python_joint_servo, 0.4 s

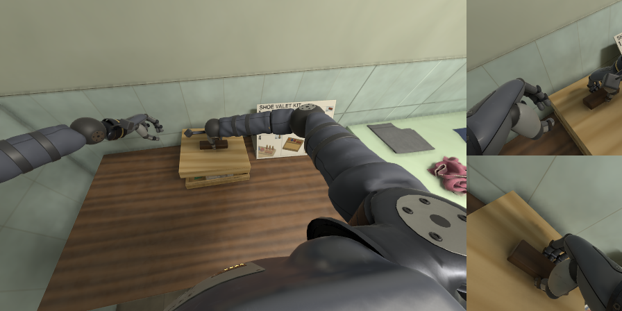R joints 75 27 -100 78 40 -61 84, 652 -137 156, 0 0 -100, 97 -22 -1, 35, tips 12 23 124, 21 72 125, 3 72 125, -13 72 122, -28 68 109. L joints 92 39 -108 87 85 -19 33, 653 80 307, 7 -40 -91, -88 41 -24, 22, tips 15 -28 124, 24 -65 125, 7 -65 125, -10 -40 66, -21 -39 60. Torso joints 840. Base. Head -22 52. Camera 120 -29 745, 57 -23 -79, -38 -92 0
right.servo_j([1.301, 0.465, -1.742, 1.364, 0.705, -1.070, 1.460])
right.gripper.move(0.035)
right.move_thumb(0.012, 0.023, 0.124)
right.move_index(0.021, 0.072, 0.125)
right.move_middle(0.003, 0.072, 0.125)
right.move_ring(-0.013, 0.072, 0.122)
right.move_little(-0.028, 0.068, 0.109)
left.servo_j([1.608, 0.680, -1.893, 1.516, 1.486, -0.328, 0.572])
left.gripper.move(0.022)
left.move_thumb(0.015, -0.028, 0.124)
left.move_index(0.024, -0.065, 0.125)
left.move_middle(0.007, -0.065, 0.125)
left.move_ring(-0.010, -0.040, 0.066)
left.move_little(-0.021, -0.039, 0.060)
torso.move(0.840)
base.move(0.000, 0.000, 0.000)
head.move(-0.390, 0.907)

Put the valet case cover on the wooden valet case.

right.servo_j([1.293, 0.396, -1.758, 1.275, 0.714, -1.087, 1.411])
right.gripper.move(0.019)
right.move_thumb(0.020, 0.077, 0.094)
right.move_index(0.020, 0.041, 0.113)
right.move_middle(0.005, 0.054, 0.118)
right.move_ring(-0.012, 0.063, 0.119)
right.move_little(-0.026, 0.067, 0.109)
left.servo_j([1.608, 0.682, -1.893, 1.518, 1.485, -0.327, 0.573])
left.gripper.move(0.023)
left.move_index(0.024, -0.066, 0.125)
left.move_middle(0.006, -0.066, 0.125)
left.move_ring(-0.010, -0.041, 0.065)
head.move(-0.389, 0.907)
